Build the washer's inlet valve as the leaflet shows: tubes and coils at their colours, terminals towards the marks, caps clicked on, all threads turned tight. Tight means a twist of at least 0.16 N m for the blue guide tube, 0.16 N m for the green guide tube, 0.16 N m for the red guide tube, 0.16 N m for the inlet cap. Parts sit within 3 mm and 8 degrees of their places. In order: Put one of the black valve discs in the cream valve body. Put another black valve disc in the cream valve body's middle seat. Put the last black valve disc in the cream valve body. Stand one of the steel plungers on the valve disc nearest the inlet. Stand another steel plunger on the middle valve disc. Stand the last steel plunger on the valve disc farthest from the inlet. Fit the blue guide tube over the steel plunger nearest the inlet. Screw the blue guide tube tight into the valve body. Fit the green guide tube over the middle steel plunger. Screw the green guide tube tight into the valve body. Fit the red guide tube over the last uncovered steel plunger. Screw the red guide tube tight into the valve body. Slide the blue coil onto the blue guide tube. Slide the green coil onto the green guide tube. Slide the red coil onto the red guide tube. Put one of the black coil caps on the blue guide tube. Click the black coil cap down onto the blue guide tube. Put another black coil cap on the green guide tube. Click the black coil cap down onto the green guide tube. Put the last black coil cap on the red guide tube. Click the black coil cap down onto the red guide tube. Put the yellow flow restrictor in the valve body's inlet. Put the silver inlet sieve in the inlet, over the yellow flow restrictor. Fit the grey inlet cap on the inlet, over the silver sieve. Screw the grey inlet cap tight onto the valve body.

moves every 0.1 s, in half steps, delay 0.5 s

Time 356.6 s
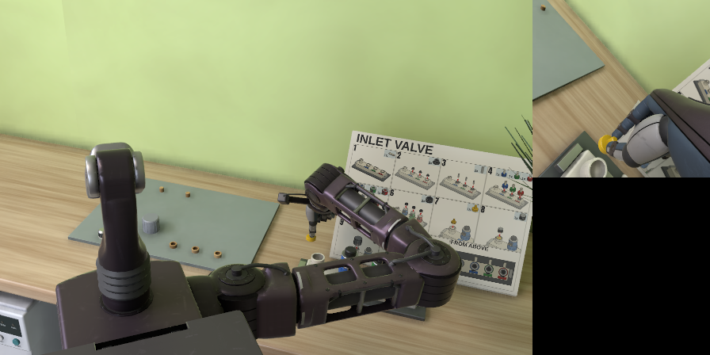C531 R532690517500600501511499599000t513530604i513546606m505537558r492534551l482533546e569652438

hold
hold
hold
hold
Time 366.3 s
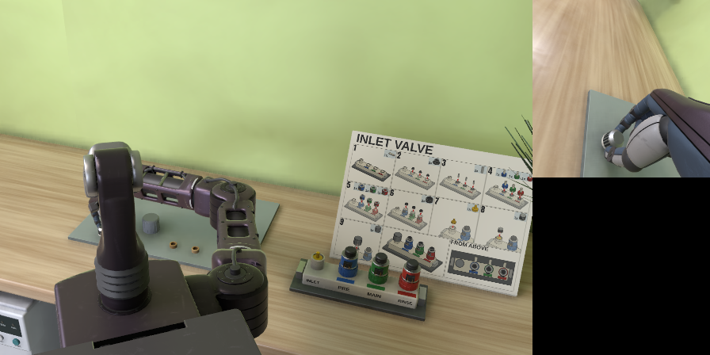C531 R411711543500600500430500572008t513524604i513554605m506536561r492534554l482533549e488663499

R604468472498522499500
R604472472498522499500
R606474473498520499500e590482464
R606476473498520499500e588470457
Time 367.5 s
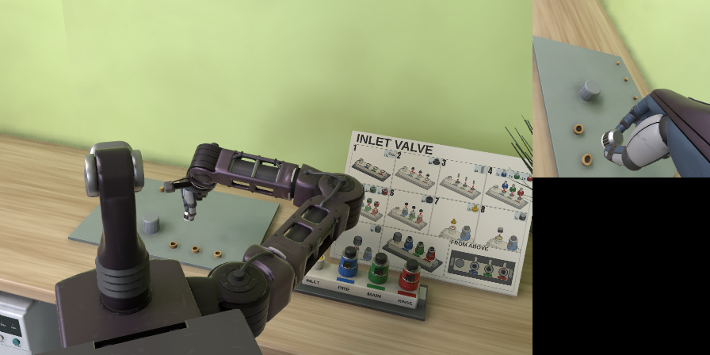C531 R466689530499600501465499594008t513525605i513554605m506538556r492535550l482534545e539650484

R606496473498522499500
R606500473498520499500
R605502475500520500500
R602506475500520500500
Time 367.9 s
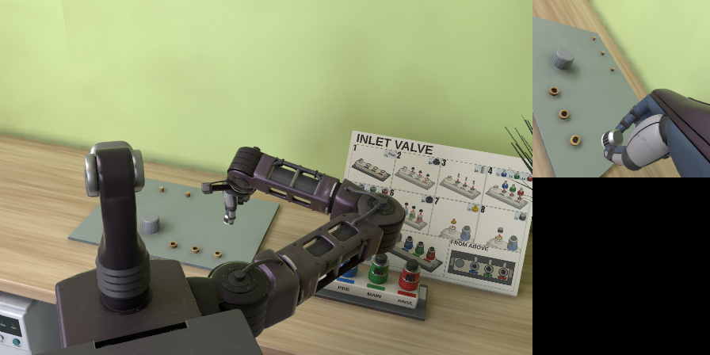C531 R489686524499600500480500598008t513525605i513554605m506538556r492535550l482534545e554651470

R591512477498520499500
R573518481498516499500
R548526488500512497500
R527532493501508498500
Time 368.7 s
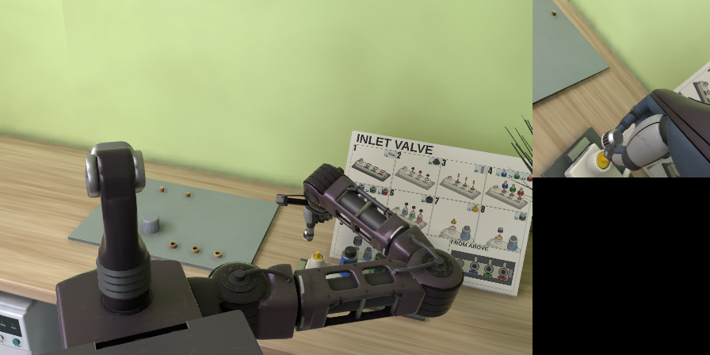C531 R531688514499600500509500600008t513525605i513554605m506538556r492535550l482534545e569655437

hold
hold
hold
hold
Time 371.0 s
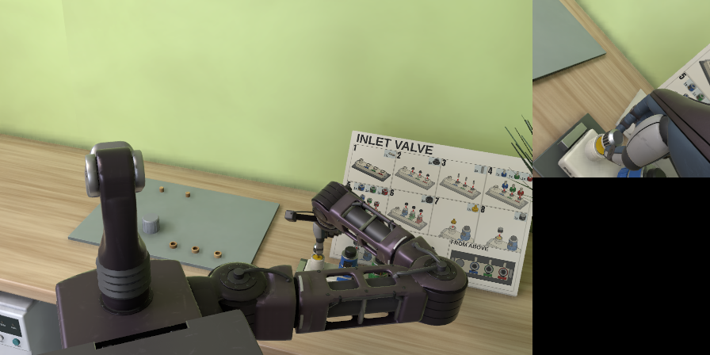C531 R535697514500600500512500599008t513525605i513554605m506538556r492535550l482534545e570655434

R499504502t502506498i500495499
R496502499m500499501
hold
Rt500505499r500500501
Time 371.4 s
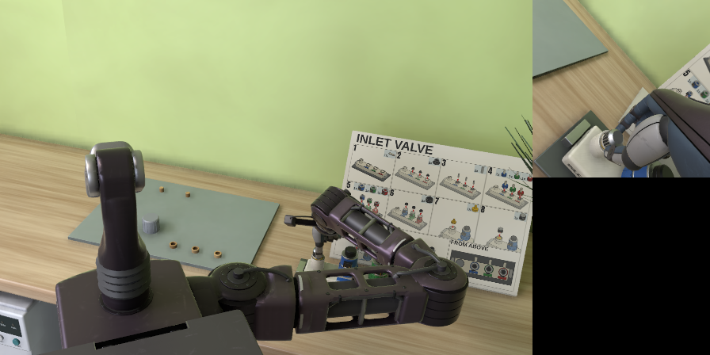C531 R535699513500600500512500599008t513525605i513554605m506538556r492535550l482534545e570655433

R498500499
hold
hold
hold
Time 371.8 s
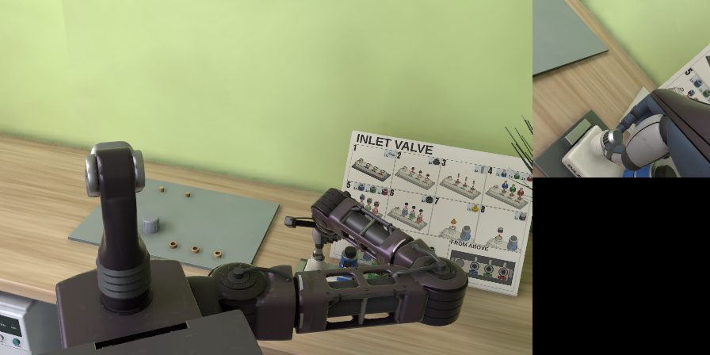C531 R535700513500600500512500599008t514525604i513554605m506537556r492535550l482534545e570655433

hold
Rt499502499i500497499
Rt500500499i500499500
R497500500500502500500t500498500i500502500
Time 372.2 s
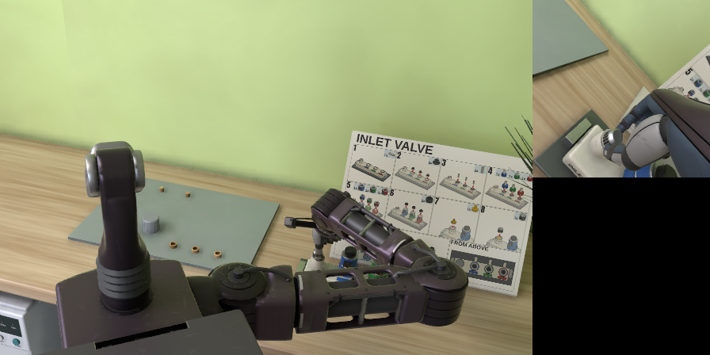C531 R535700513500600500512500599008t514525604i513554605m506537556r492535551l482534545e570655433

Rt501496500i500505500
R497496500t500490501i500511500m500500501r500500501l500500501
R497490500t499483500i500516499m500500502r500499502l500499502
R498478499t499486500i500513500m500500504r500498503l500499503
R494466501i500507500m500500504
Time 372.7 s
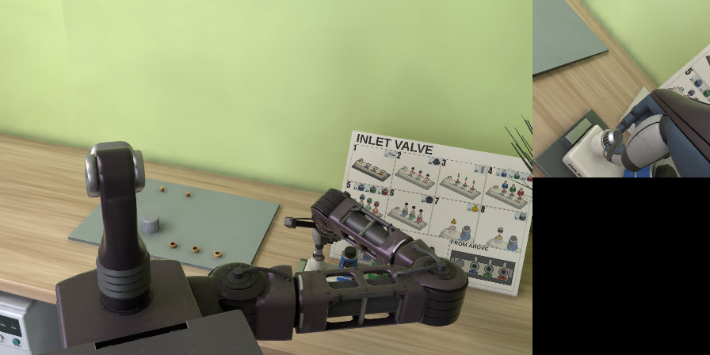C531 R535700513500600500512500599009t514524604i512555606m506537557r492535551l482534545e570655433

R474460508498494499500t499497500m500500504r500500502l501499502
R449462520498488499500l500500501
R423472531500482500500r500500501l500500501
R406480538500480500500r500500501l500500501
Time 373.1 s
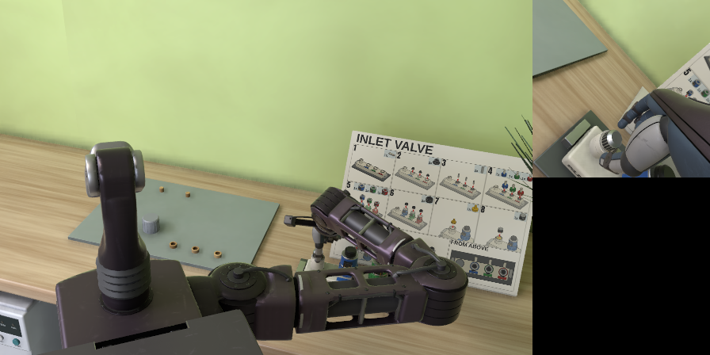C531 R535699513500600500513500599027t514512605i512568605m506536558r492534552l482534547e570655433

R396488541500480500500
R395494540500478500500
R395498540500478500500
R395498540502478501500
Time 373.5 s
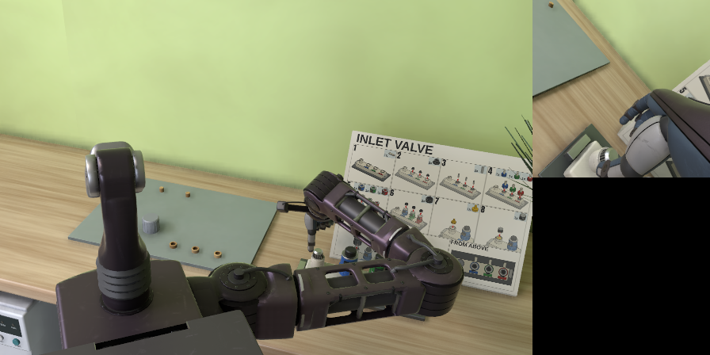C531 R528691516500600500508500600035t513507605i512572605m506536562r492534554l482533549e569654438

R395500540502478501500
R395502540500478500500
R396506538500480500500
R396508538502480501500
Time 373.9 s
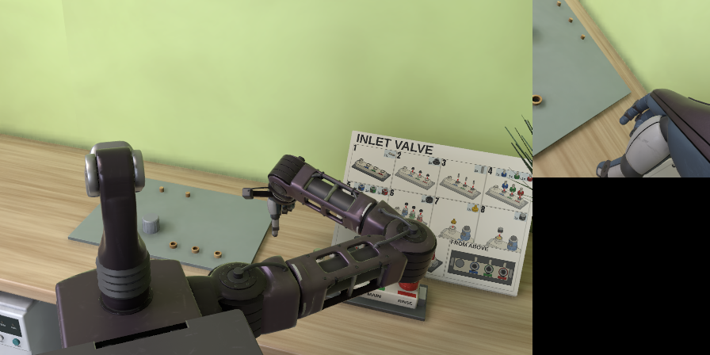C531 R508689524500600499492501600035t513507605i512572606m506536562r492534555l482533550e563653456

R396510538502478501500
R396510538502478501500e423500558
R399514538502478501500e422500550
R399516538503478500500e420504546
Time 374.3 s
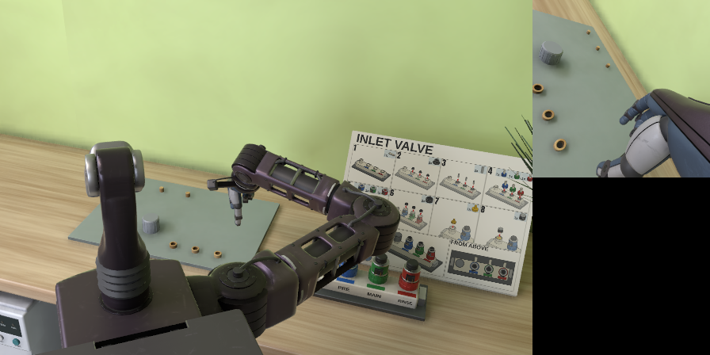C531 R486689533500600499477501597035t513507605i512572606m506536562r492534555l482533550e551653474

R401520537503480500500e415508539
R408524535502482501500
R422530530502482501500
R439532523502484501500
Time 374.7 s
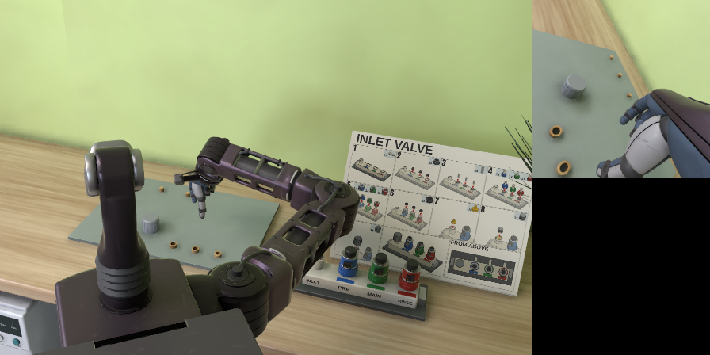C531 R464692542500600499462501592035t513507605i512572606m506536562r492534555l482533550e535654487

R461534513503490500500
R481530506503494500500
R494520501
hold
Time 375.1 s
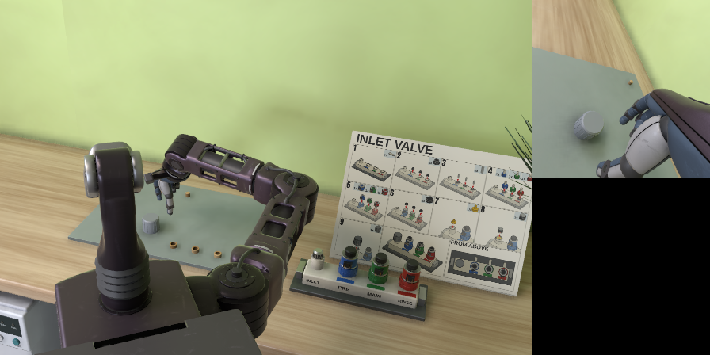C531 R444697549500600499449501586035t513507605i512572606m506536562r492534555l482533550e517655495

hold
hold
hold
R500498497
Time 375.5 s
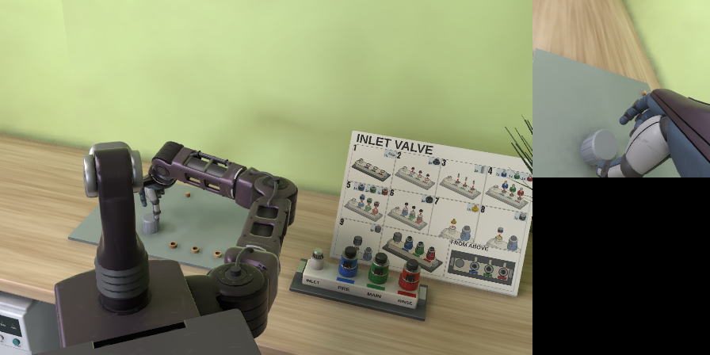C531 R437704552500600500443501582035t513507605i512572606m506536562r492534555l482533550e508659498

R501498496
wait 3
Ri500501500
Rt500496501i502505501m499501510
Rt500490500i504511500m498510527
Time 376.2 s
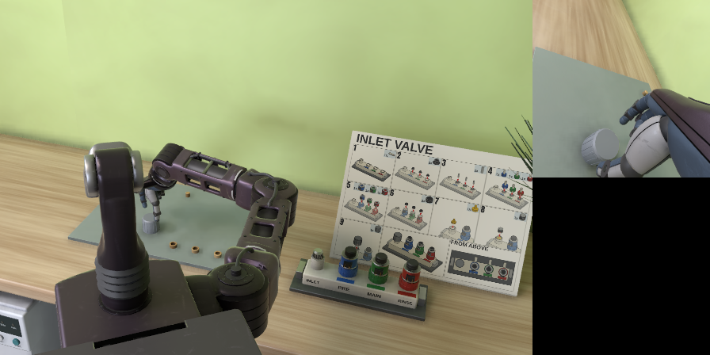C531 R437704552500600500443500582035t513507605i512572606m506536562r492534555l482533550e508660498

Rt500485499i505515499m499535540
Rt500487498i505512498m500546533
Rt500491498i504507498m501543516
Rm502525502
Rm501511499
hold
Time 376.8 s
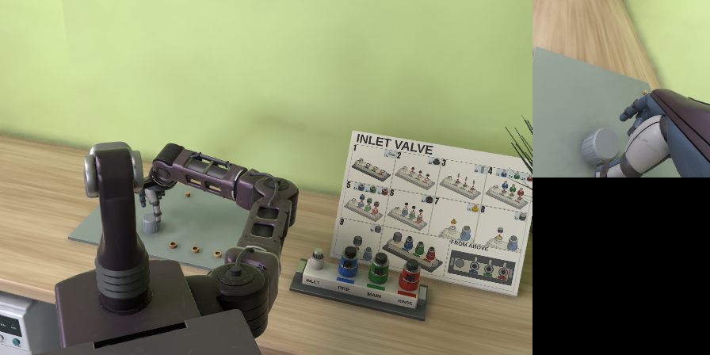C531 R437704552500600500443500582046t512501605i515579606m504539580r492534555l482533550e508660498

hold
R500498497
hold
hold
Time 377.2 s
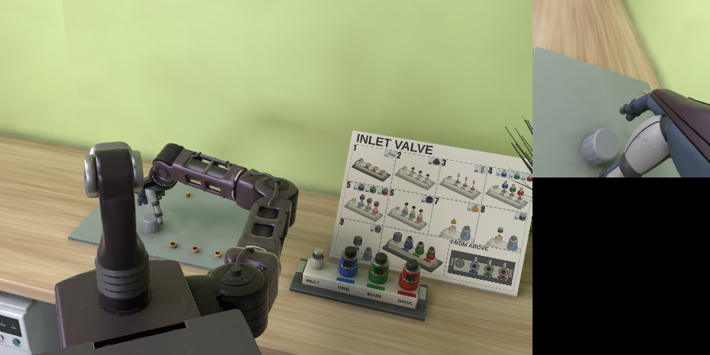C531 R437704552500600500443500582081t512490603i519586605m505587605r492534555l482533550e508660498

Rt500512501i500495500m500492500
Rt500517501i500490500m500487500
R498500496t500516501m500487500
Rt500506500m500489500
Rt500503500i501496499m500495500
Rm500496500
Rt500504500i501500500m500499500
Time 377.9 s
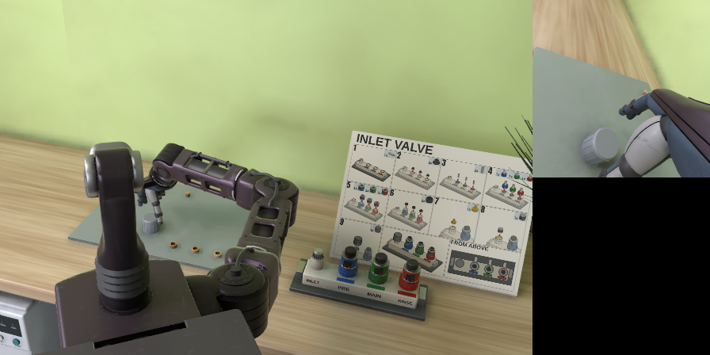C531 R437704552500600500443500582076t512495604i519582606m505585605r492534555l482533550e508660497

Rt500508500i500499500m500497500r500500498l500500498
Rt500501500m500499500r499500500l501500500
R498502496t500498500l500500501
R498504496i500499500m500501500r500500501l500500501
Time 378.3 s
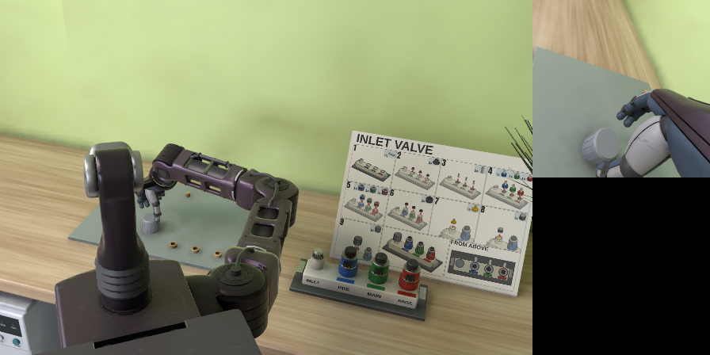C531 R437704552500600500443500582055t513506604i520574605m505573605r492534555l482533550e508660497

R498510499
R498512499
R500516497
R500516497
R500516497
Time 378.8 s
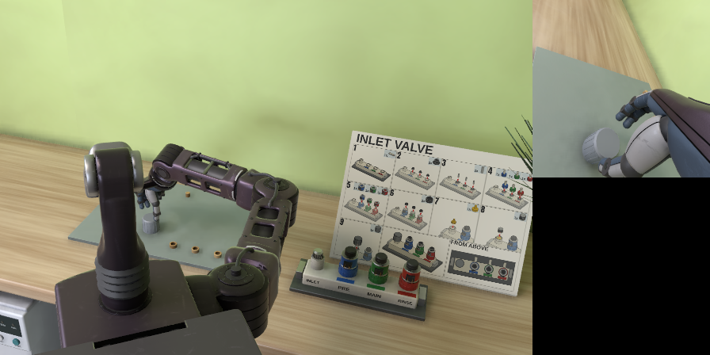C531 R437704552500600500443500582050t512509604i520572605m505571605r491534555l482533550e508660497

R498514496
R500510497
R498506499
hold
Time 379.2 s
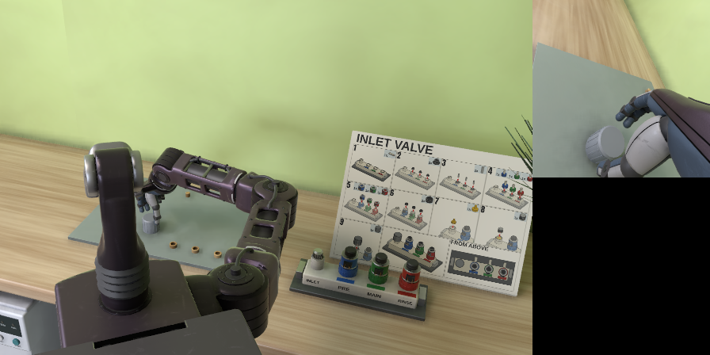C531 R437707552500600500443500582052t512507604i520572605m505572605r492534555l482533550e508661497

hold
R500498497t500502500i500499500m500499500
Rt500506500i500495500m500495500
hold
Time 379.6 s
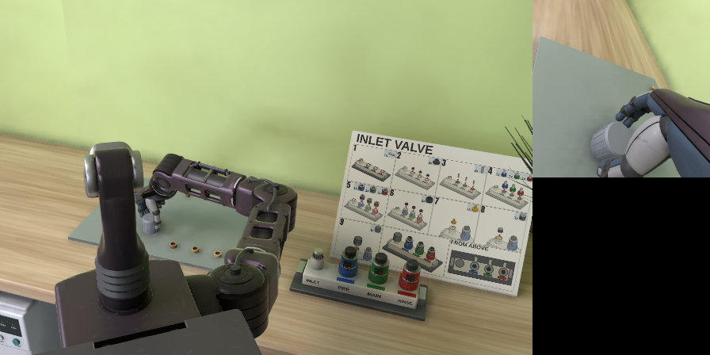C531 R437710552500600500443500582052t512507604i520572605m505572605r492534555l482533550e508663497

Rt500505500i500495500m500495500
R498500499500502500500t500504500i500495500m500495500
Rt500504500i500495500m500495500
Rt500504500i500494500m500495500
R500498497t500501500i500494500m500495500
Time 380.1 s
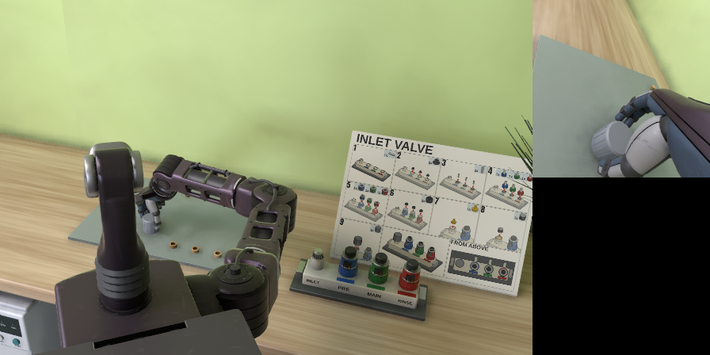C531 R437711552500600500443500582046t512510604i520569606m505569605r492534555l482533550e508663497

R500496497t500503500i500498500m500499500
R501484498t501512498i499495499m500496499r500500499l500500499
R504468495t502521496i499493498m500493498r500500497l501500498
R517452490500496500500t502522495i499490498m500491497
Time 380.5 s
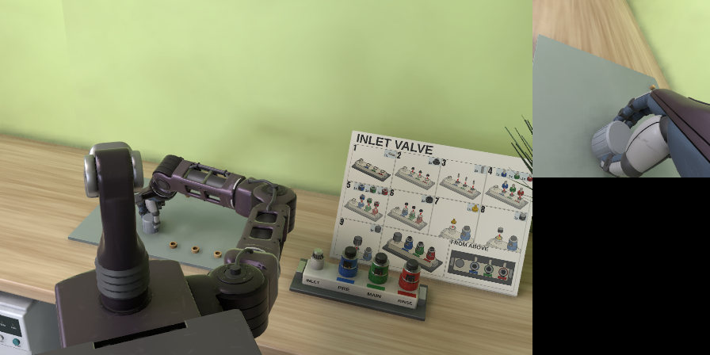C531 R437711552500600500444500583036t512515604i520563606m505563605r492534555l482533550e508663497

R535446483500492500500t502522494i499488497m500489496l501501498
R559444474500490500500i498487497r500500498l501500498e566468484
R576446466500488500500r500500498
R590450461500486500500m499489497r500500498l500500498
R597458459498486499500
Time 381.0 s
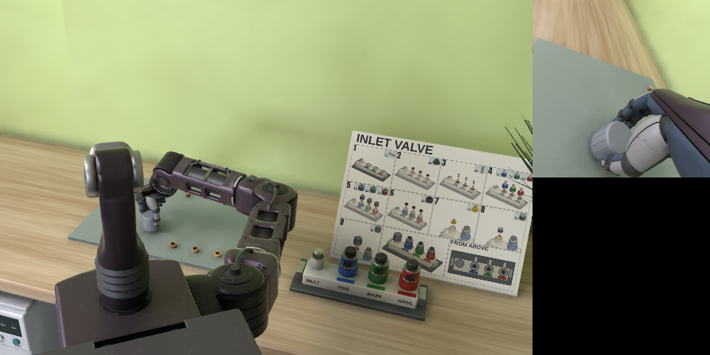C531 R438708552500600500444500583033t513516604i520562606m505562605r492534554l482533549e508662497

R598466457498486499500r500500498l500500498
R599468459497486500500
R601472457497486500500
R603476456500486500500r500501498l500501499
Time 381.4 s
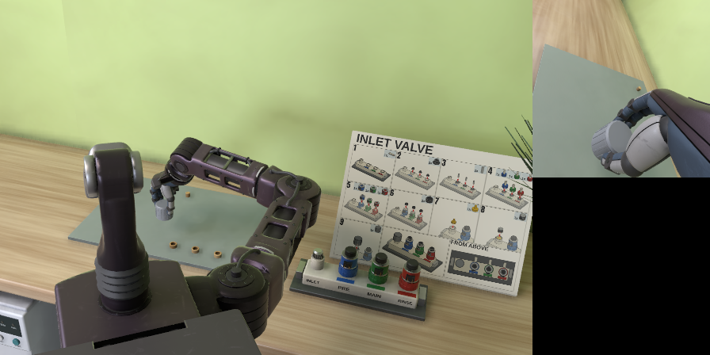C531 R449697548500600500438500579032t513517604i520562605m506561605r492534552l483533547e521656494

R603478456500486500500
R601482457498486499500
R602484458498484499500
R603486456498484499500r499501499l500501499
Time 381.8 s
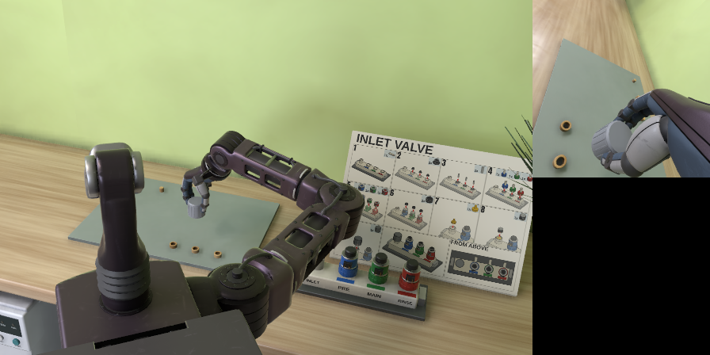C531 R469689540500600500431500572032t513517604i520562605m505561605r492533549l482533545e539654484

R605488458498486499500
R602494458498488499500
R604498459498486499500
R598500460498486499500
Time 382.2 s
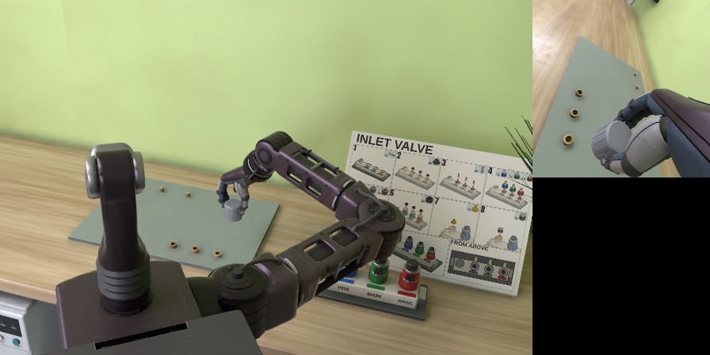C531 R490685531500600501424499565032t513517604i520562605m505561605r492534548l482534544e554654470

R589506463500488500500
R572512469500490500500
R552522479498492499500t501521495r500501500
R530528490
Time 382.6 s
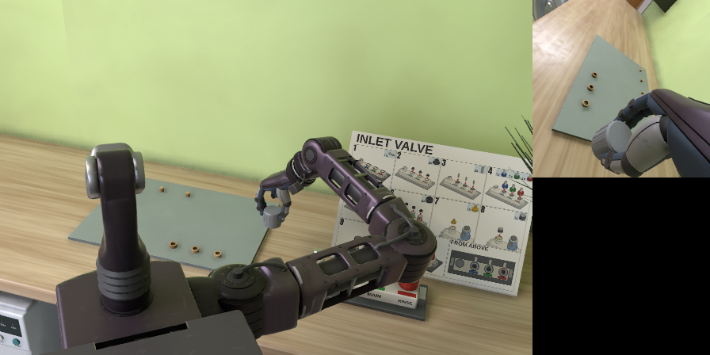C531 R512683522500600500418500557032t513517604i520562605m505561605r491535547l482535543e564653454

R511528495498498499500
R501520498
R498514499
R497508500
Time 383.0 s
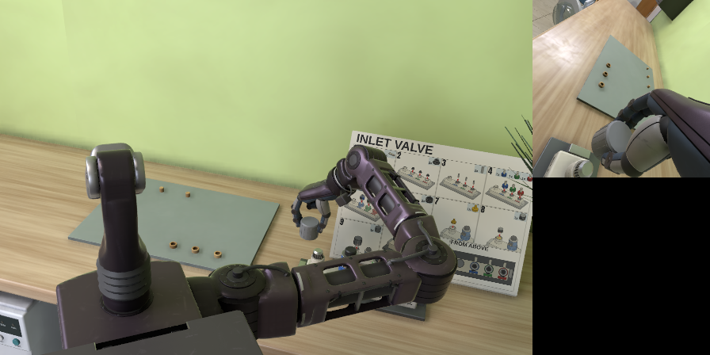C531 R531684515500600501413499549032t513517604i520562605m505561605r491535547l482535543e568653442

hold
hold
hold
R497500498
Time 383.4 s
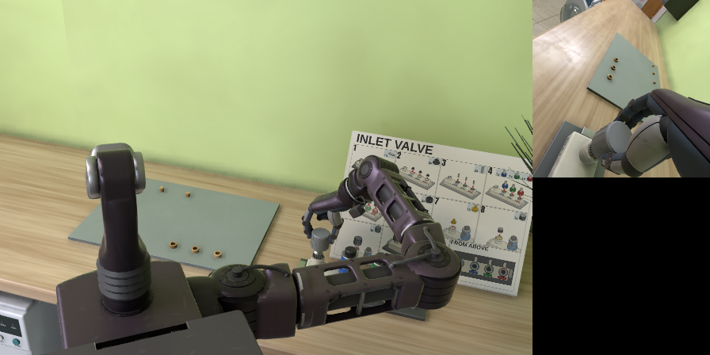C531 R535689513500600500412500547032t512516604i520561605m505561605r491536547l482535543e569653440

hold
R497502500498500499500
R496504505496500499500
R496504505496500499500
R498506503496500499500
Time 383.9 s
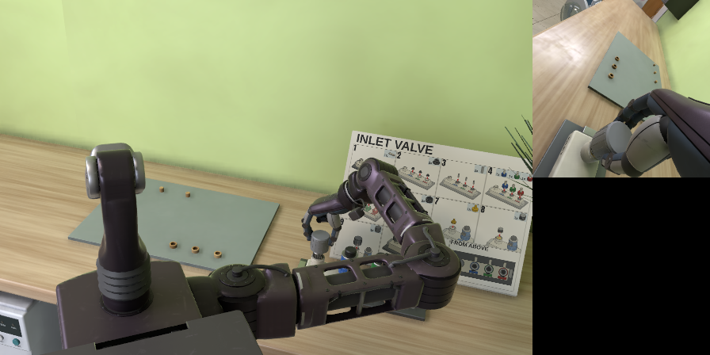C531 R535690513500600500412500547032t512516604i520561605m505561605r491536547l482535543e569653440

R499506502
R497508500t501522494i499489498m500490497
R496512499
R497516498
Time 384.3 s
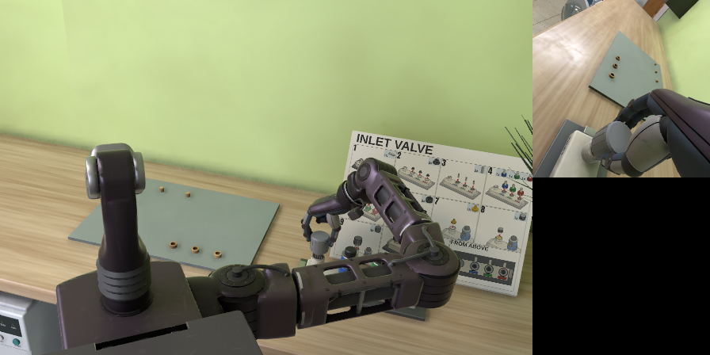C531 R535691514500600498412501547032t512516604i520561605m505561605r491536547l482535543e568653441

R500516497
R500512497
R498510499
R497508500
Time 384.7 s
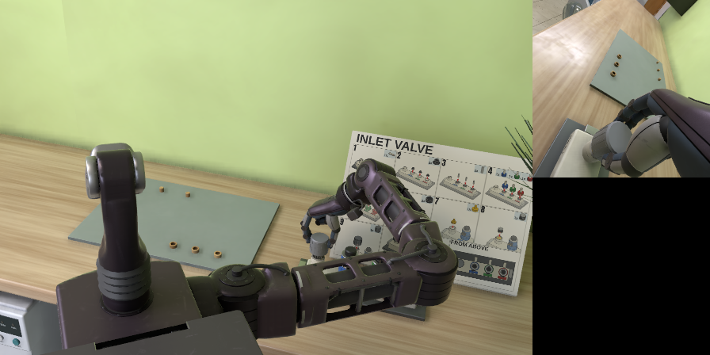C531 R535693514500600496412502547032t512516604i520561605m505561605r491536547l482535543e568653442

R496506502
R498506503
R499506502
R498508499
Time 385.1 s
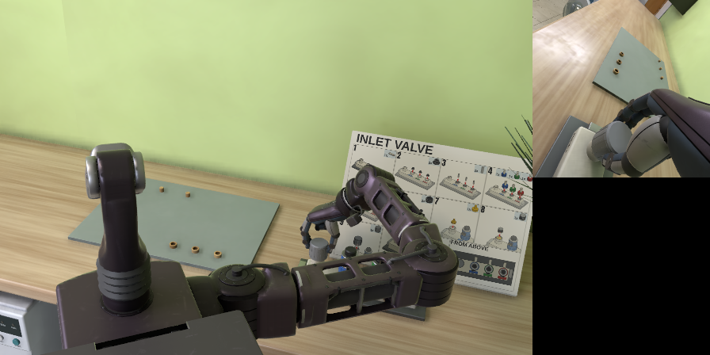C531 R535696514500600496412502547032t512516604i520562606m505561605r491536547l482535543e568653442

hold
hold
hold
R497502500500510500500t503524494i499488497
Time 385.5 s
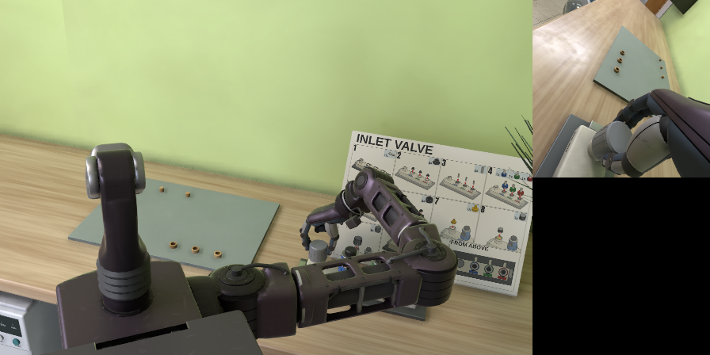C531 R535698514500600496412502547032t511516604i520561606m505561605r491536547l482535543e568653442

R497502500500522500500e506504485
R497502500500532500500
R497502500498536499500
R497502500498538499500
R497502500500540500500
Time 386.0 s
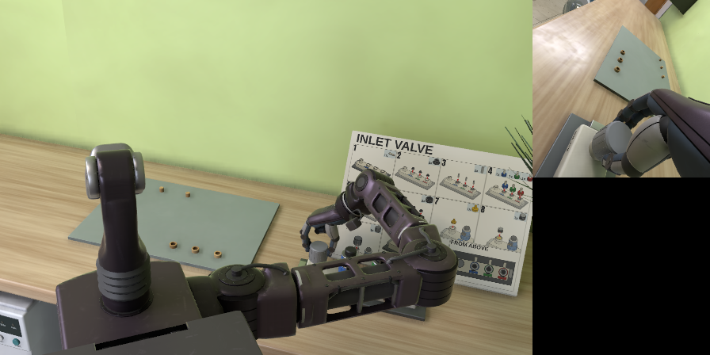C531 R535698514500600497412502547032t511516604i520561606m505561605r491536547l482535543e568653442

R497502500500540500500
R497502500500538500500
R497502500500538500500
R497502500500540500500e503502485
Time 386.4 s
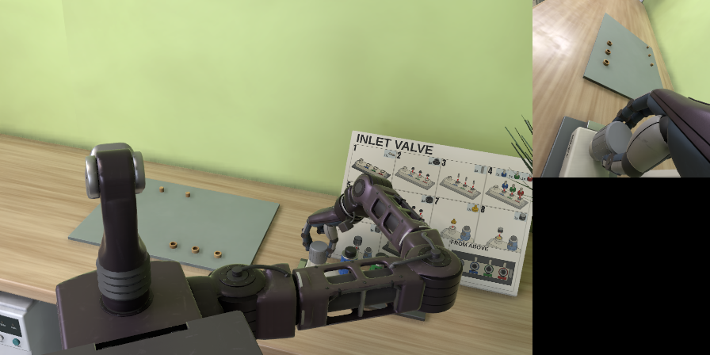C531 R535698514499600497423502564032t511516604i521561605m505560605r491536547l482535543e569653438

R497502500500540500500t505524493
R497502500500540500500
R497502500498540499500
R496502499498540499500
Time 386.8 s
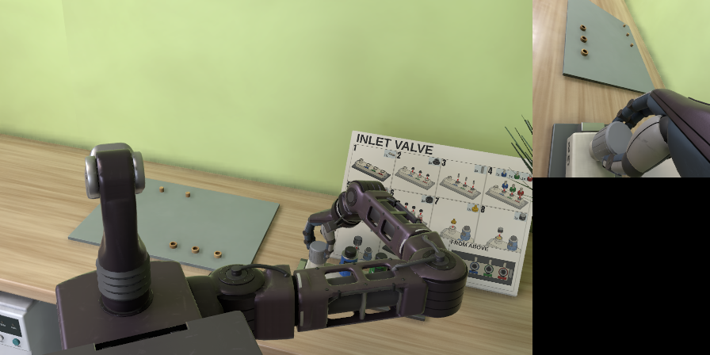C531 R535698514499600497443502582032t511516604i521560605m505560605r491536547l482535543e570652434

R496502499500538500500
R497500500500538500500
R496500499500538500500
R496502499500540500500
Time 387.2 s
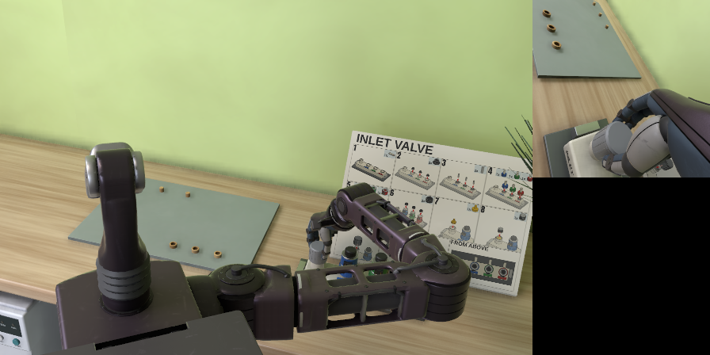C531 R535698514498600498468502595032t511516604i521560605m505560605r491536547l482535543e570651432

R496502499500540500500t506524494i498488497
R496502499498540499500
R496502499497538500500
R496500499499538502500
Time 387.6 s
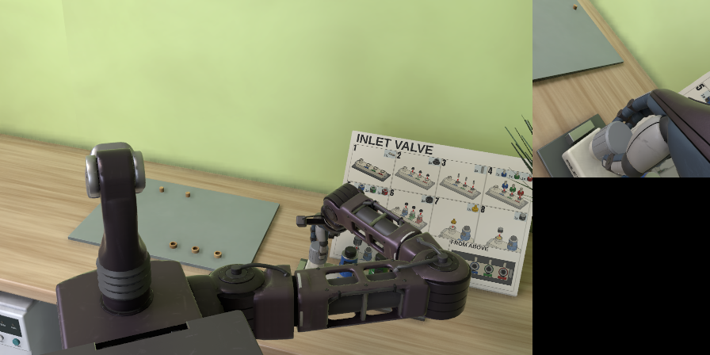C531 R535698514497600498496502600032t511516604i521561605m505560605r491536547l482535543e570651432

R494500501500538500500
R494502501500538500500
R494502501498534499500e493490527
R496500499498528499500e491474523
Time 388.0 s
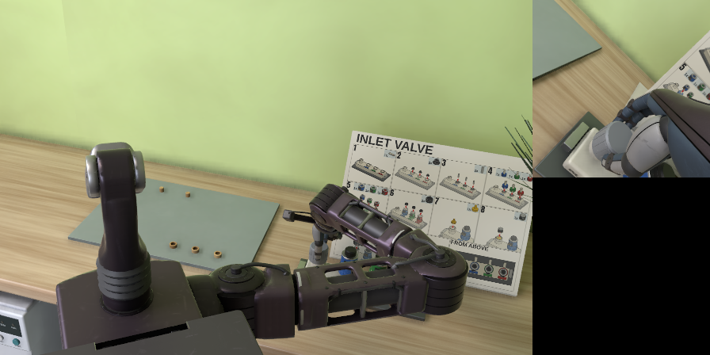C531 R535698514497600499524502597032t512516604i520561605m505561605r491536547l482535543e569651435

R496502499498526499500e488458523
R496502499499526502500e485452524
R496500502499526502500e485450524
R496500502500526500500e480450528
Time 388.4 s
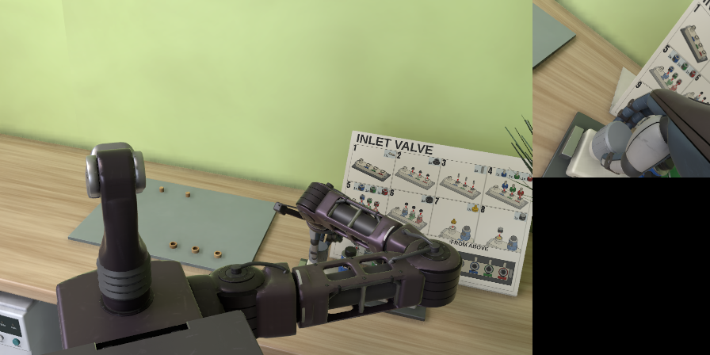C531 R535698514496600500549502587032t513516604i520561605m505561605r491536547l482535543e568651440

R494500501500530500500e475446531
R494500501500536500500t503524493i498487497e469442536
R494500501500538500500e467448538
R494500501500538500500e466454537
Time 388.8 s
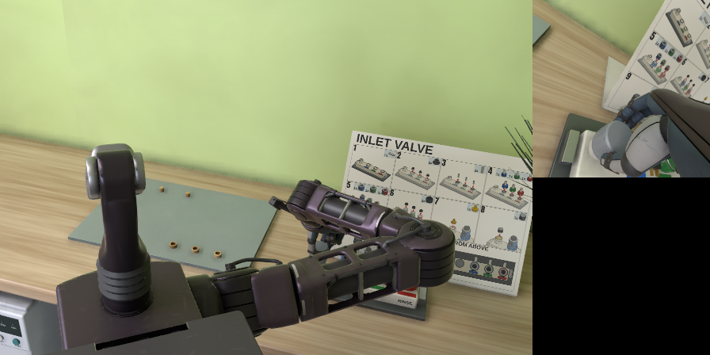C531 R535698514496600500565502576032t513516604i520561605m505561605r491536547l482535543e566644445

R496500502499538502500e465460534
R496500502499538502500e464464533
R496500502500538500500e463468530
R494500501500538500500e463470530
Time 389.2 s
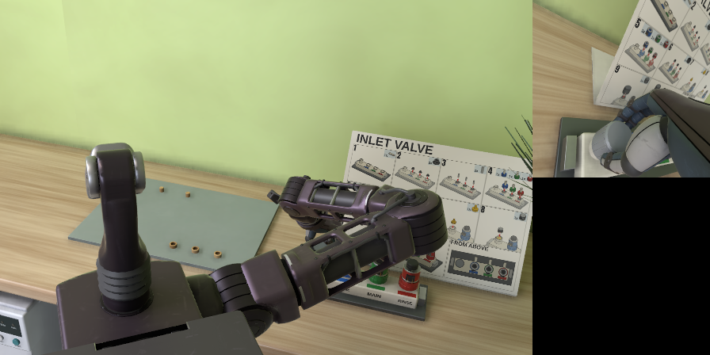C531 R535698513497600501580502560032t513516604i520561605m505561605r491536547l482535543e561633451

R494500501500538500500e462470529
R496500502502540501500e460470528
R497500500502540501500e457472525
R497500500499538502500e458476524
